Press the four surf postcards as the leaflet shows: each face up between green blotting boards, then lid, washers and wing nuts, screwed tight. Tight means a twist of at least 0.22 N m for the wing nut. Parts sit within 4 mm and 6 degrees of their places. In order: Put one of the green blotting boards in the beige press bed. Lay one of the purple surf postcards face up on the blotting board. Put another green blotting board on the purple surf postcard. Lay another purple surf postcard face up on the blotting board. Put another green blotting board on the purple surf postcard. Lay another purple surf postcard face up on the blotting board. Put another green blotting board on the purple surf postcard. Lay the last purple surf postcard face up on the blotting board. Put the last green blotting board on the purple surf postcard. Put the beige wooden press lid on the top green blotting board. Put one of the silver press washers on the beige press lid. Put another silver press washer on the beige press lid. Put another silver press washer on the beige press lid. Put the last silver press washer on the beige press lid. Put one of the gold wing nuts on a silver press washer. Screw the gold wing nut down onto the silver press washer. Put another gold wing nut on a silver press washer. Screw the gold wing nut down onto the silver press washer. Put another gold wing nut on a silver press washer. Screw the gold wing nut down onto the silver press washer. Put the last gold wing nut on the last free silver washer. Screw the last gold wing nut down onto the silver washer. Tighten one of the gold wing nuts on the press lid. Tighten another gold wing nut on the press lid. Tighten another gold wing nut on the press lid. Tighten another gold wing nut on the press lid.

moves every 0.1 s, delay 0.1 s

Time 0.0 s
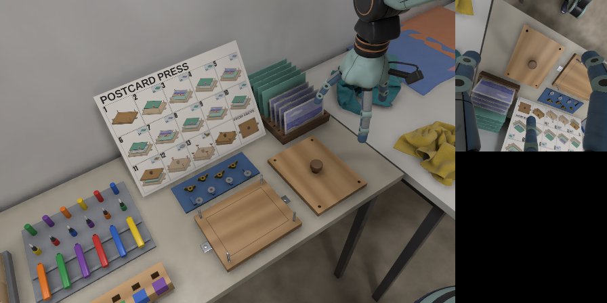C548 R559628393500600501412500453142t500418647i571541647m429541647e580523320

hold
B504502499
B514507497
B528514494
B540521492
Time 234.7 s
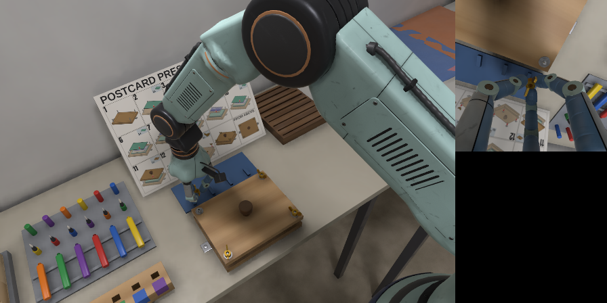C548 R467668372500600500411500454012t500486647i512507646m488507646e516545336

R500499484500459500500
R500500493499475500500
R500500498499491500500
hold
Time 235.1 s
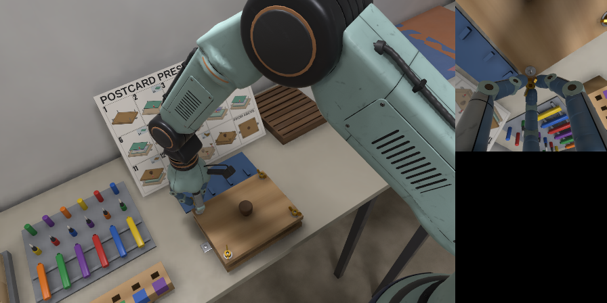C548 R466668366500600500443500418012t500486647i512507646m488507646e515542332

hold
R501506500502501499500
R502512499504501499500
R501514499504500499500
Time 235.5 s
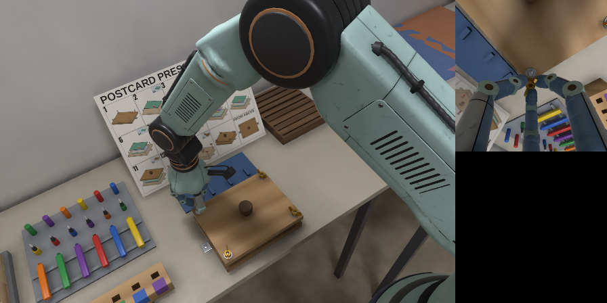C548 R467671366501600502443502418012t500486647i512507646m488507646e514543332

R501513499
R500510500501500500500
R499506501
R499504500
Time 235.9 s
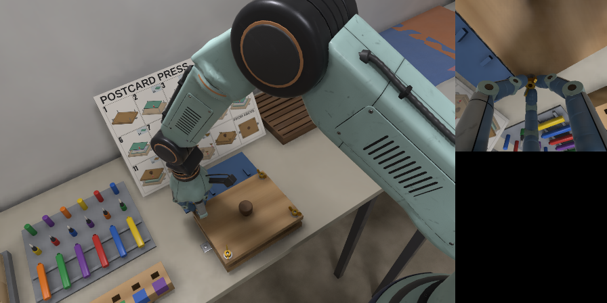C548 R467675366501600505443504418012t500486647i512507646m488508646e512545332

R500503500500504500500
R500501500500523500500
R500501501499544500500
R500501501499554501500
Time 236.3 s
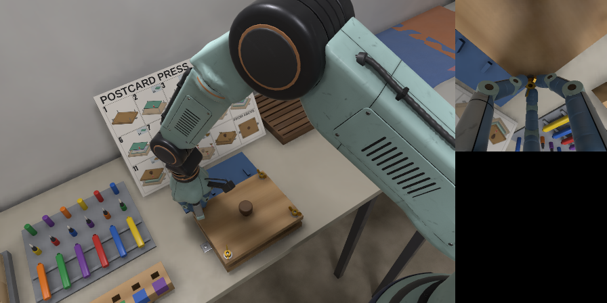C548 R467676366502600504425504434012t500486647i512506646m489508646e512546332

R500501501499555501500
R500500501499556502500
R500500501499556502500
R501501501500556502500t500504498m500495499
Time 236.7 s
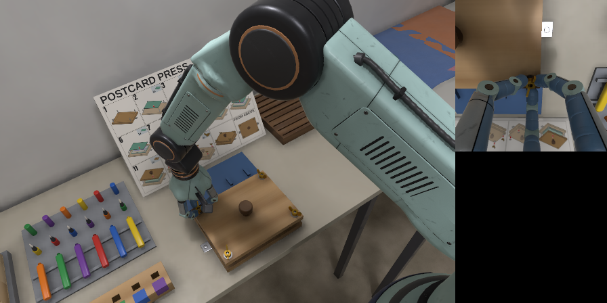C548 R467676366502600501401501510012t500486647i512506646m489509646e512547333

R501501501500552501500
R501500501500532501500
R501500501500513500500
R500500500
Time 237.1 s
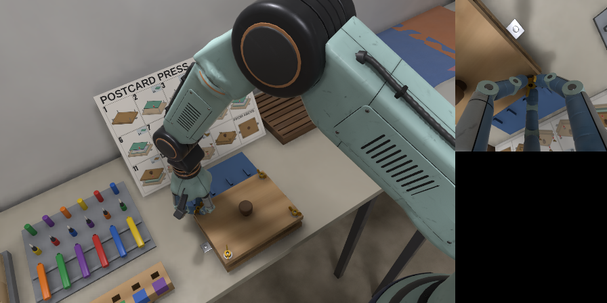C548 R467676366500600500424500565012t500486647i513506646m489508646e513546334

hold
Rt500503498i499500499m500496499
Rt500501500i499500500m500499500
Rt500499500i501500500m499501500
Rt500497500i503502500m497502500
Rt500495500i505503500m495502500
Rt500484500i514509500m483508500
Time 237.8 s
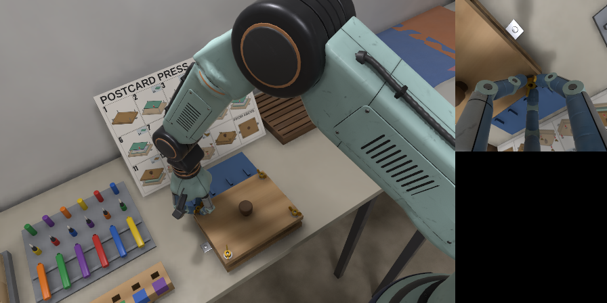C548 R467676366500600500425500566015t500484647i514507646m489510646e513546334

Rt500474500i523514501m475512501
Rt500467500i530518501m469516501
Rt500473499i525514500m475513500
Ri515509499
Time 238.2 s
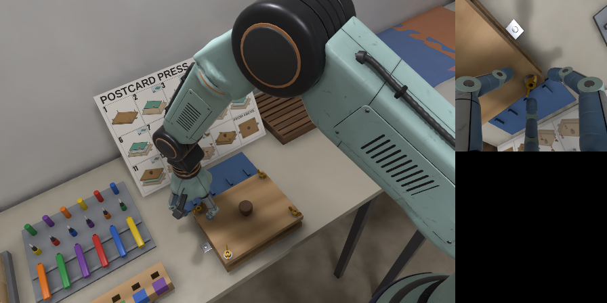C548 R467676366500600500425500566077t500452647i540523648m460523648e513547334

hold
Rt500498500
R500500501
R496500503
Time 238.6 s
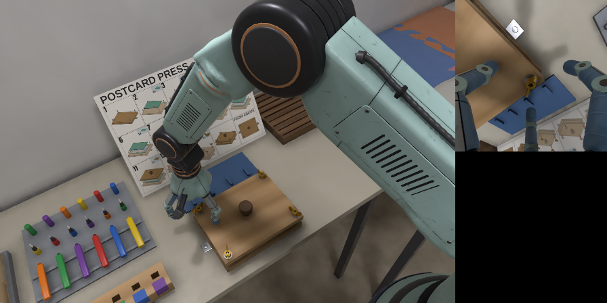C548 R467676366500600500425500566099t500442646i550529647m450529647e513547334

R491500506
R487499508
R485499510
R485499510
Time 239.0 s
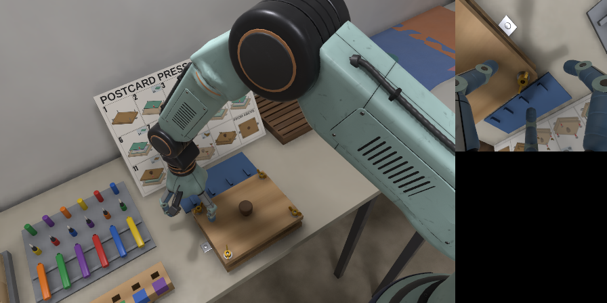C548 R463675369500600500425500566100t500442646i550529647m450529647e512549335

R486499509
R486499504
R485500501
R484501503
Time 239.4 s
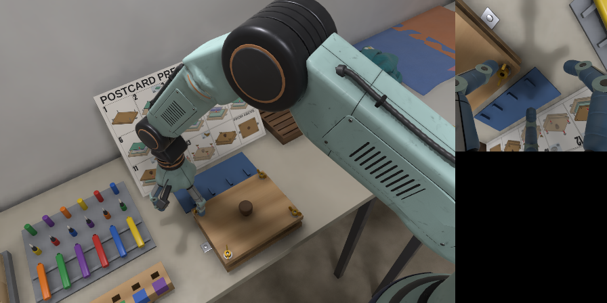C548 R457675372500600500425500566100t500442646i550529647m450529647e509553335

R483500509
R489500516t500504500
R499500520t500505501
R509500519t500506501
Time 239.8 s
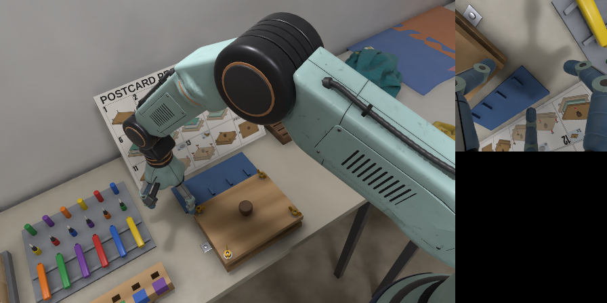C548 R451675375501600500425501566102t500439646i550529646m450529647e507558336

R517501512
R520500501t500502500
R520500491t500499500
R512500483t500496500
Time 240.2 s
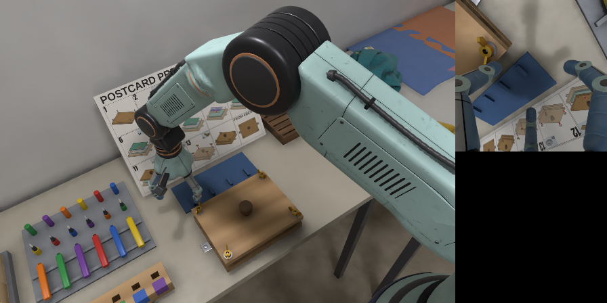C548 R458675380500600500425500566096t500447647i550529646m450529647e511555339

R503500479
R492500481t500494499
R484501486t500494499
R479501496t500496499
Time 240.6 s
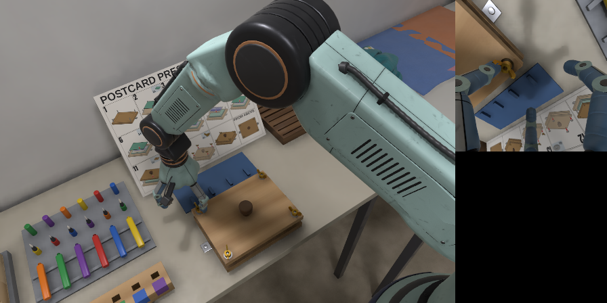C548 R458675373500600500424500565100t500442647i550529646m450529647e509553335

R479500506
R486500515t500502500
R495500520t500505501
R505500520t500506501
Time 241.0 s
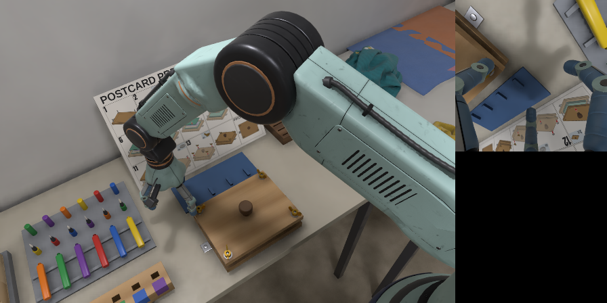C548 R451675375501600500425501566104t500436646i550529646m450529647e507559337

R514501515t500507501
R520500505
R521500496t500502500
R515500487t500499500
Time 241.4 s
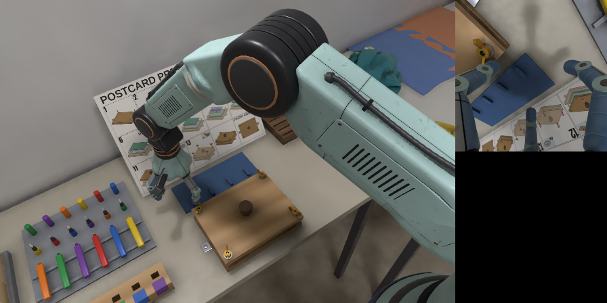C548 R456675380500600500425500566098t500445647i550529646m450529647e509557339

R508501481t500497500
R497500480t500495500
R487500482t500493500
R479501491
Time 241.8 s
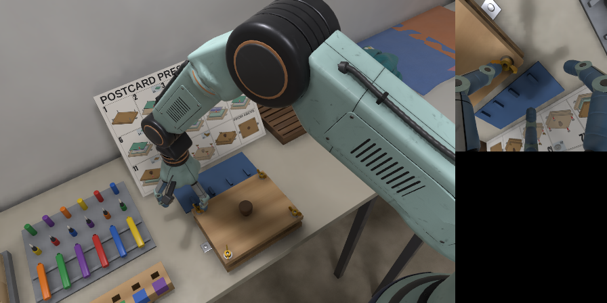C548 R460675374500600500424500565098t500445647i550529646m450529647e510553337

R478501501t500498500
R483500512t500501500
R491500519t500503500
R501500520500500501500t500505500
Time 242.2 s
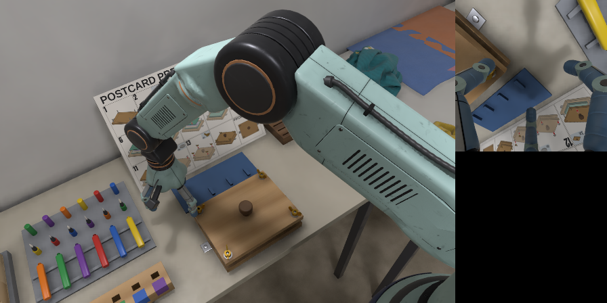C548 R451675375501600500424500566103t500437646i550529646m450529647e507559337

R511500518t500506500
R518500510t500505500
R522501500t500503500
R518501489
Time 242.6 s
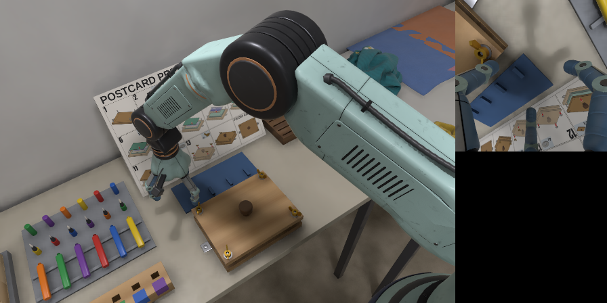C548 R456676380500600500425500566098t500445646i550529646m450529647e510557339

R511500482t500498500
R500500480t500496500
R491500481t500494500
R483501488t500494500
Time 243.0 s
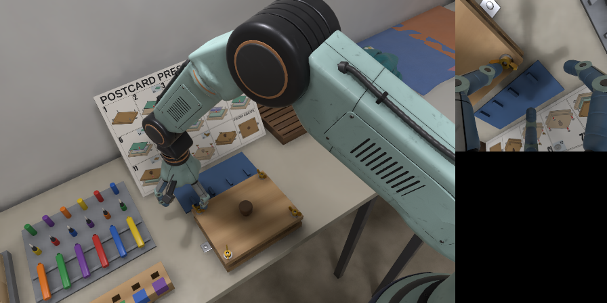C548 R460676375500600500424500565097t500446646i550529646m450529647e510553337

R478501497
R480500509t500500501
R486500517
R498500520t500505501
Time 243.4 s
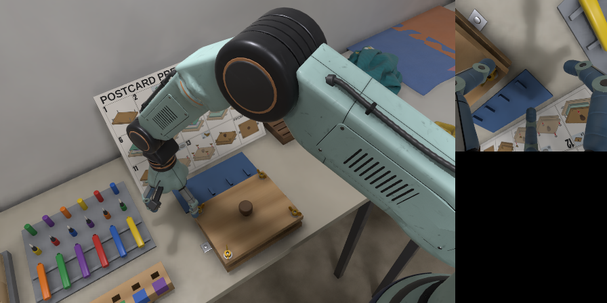C548 R452676373500600500424500565103t500437646i550529646m450529647e507557336

R508500519t500507500
R516500513t500506500
R521501504t500504500
R520500493t500501500
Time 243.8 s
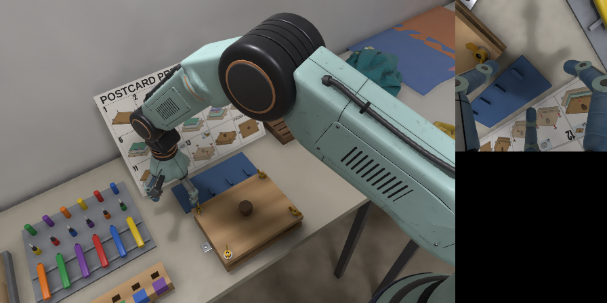C548 R454676380500600500425500566099t500444647i550529646m450529647e508559339

R514500485t500498500
R504500480t500496500
R495501480t500494500
R486501486t500493500
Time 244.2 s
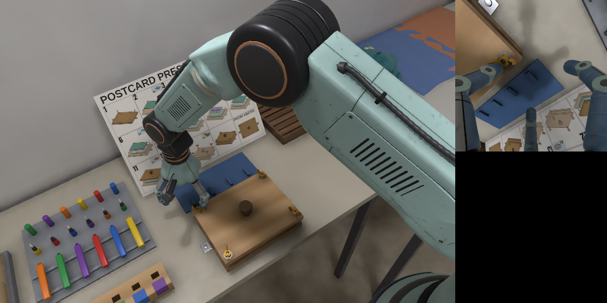C548 R460676375500600500424500565096t500447647i550529646m450529647e511553338

R482500493
R486500498
Rt500503500
Rt500506500
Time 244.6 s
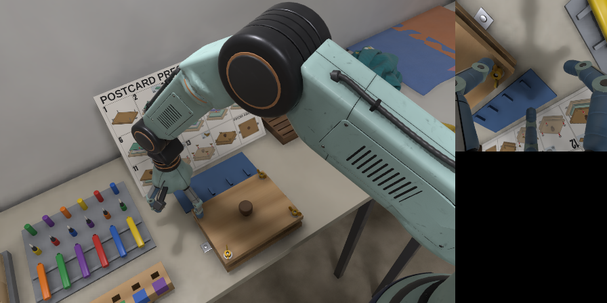C548 R455676372500600500424500565104t500435646i550529646m450529647e508555336

Rt500508500
R498499499t500507500i495497500m505497500
R504498499t500505500i489494500m510494500
R511495499t500504501i489494500m510494500
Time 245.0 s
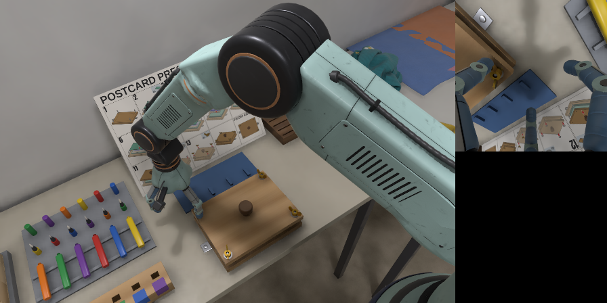C548 R455676372500600500424500565100t500436646i548528646m452528647e508554335

R511487498i490494500m510494500
R509482498500497500500i490494500m510494500
R517486505500478500500i490494500m510494500
R529495513500459500500i490494500m510494500
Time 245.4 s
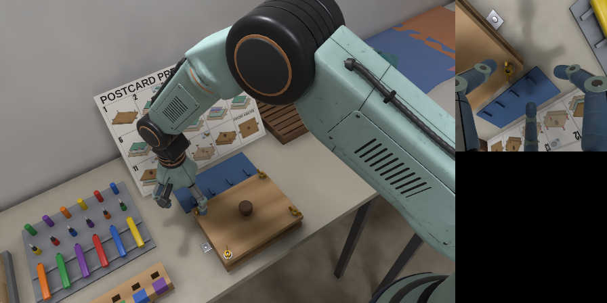C548 R459671371500600500423499564080t500440647i536521647m463521647e511549335

R539499518499450499500i490494500m511494500
R543499520500448499500i490494500m511494500
R545499521500447500500i489494500m511494500
R546499521500447500500t500509499i496498498m504498498
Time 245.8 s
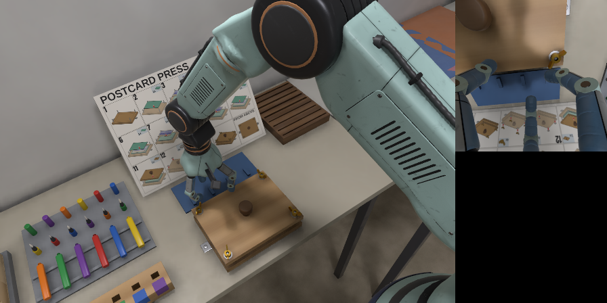C548 R475670378500600500400500500062t500440647i524514647m476514647e520543339

R546498522500447500500t500523498i484491491m516491491
R545499522500447500500t500512500i497498500m503498500
R541499519500448499500t500512500i501500502
R536499517501447499500t500511500i504502504
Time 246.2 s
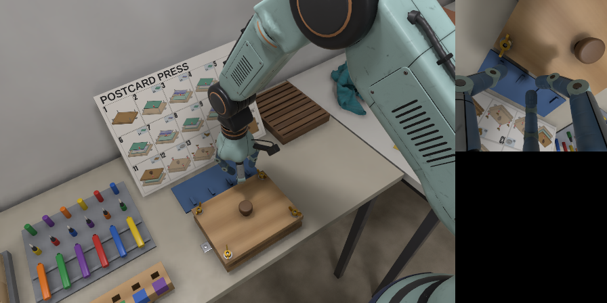C548 R495669387499600500429499429031t500457646i512507642m488507642e530539344

R526499512501447500500t500512501
R516500507500450500500t500511500
R507500503500469499500t500512500
Rt500513499
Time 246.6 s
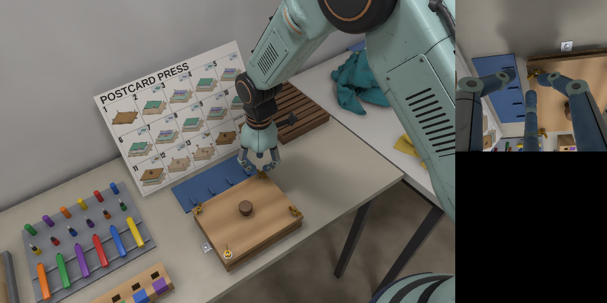C548 R507669393500600500505500400028t500470647i516509646m484509646e536538348

Rt500511496i485492493m514492493
R500500500500500500500t500503500i500500501m500500501
Rt500507497i490495495m510495495
Rt500516493i483490488m517490488
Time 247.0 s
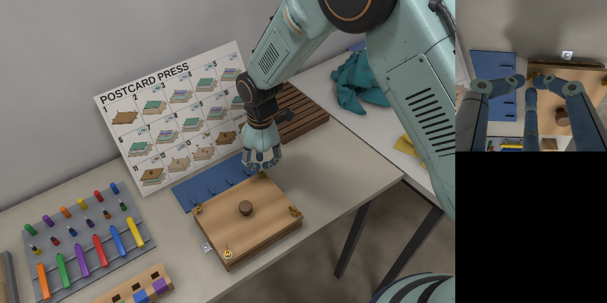C548 R507669393500600500509500400012t500481645i510506644m490506645e536538348

Rt500499502i506503502m494503502
R500503500
R500507500
R500511500
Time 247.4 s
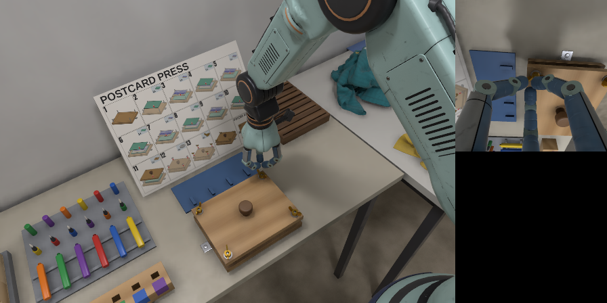C548 R507669393500600500509500400011t500484645i511506644m489506644e536538348

R500513500
R500511500
R500508500500503500500
R502505499500522500500
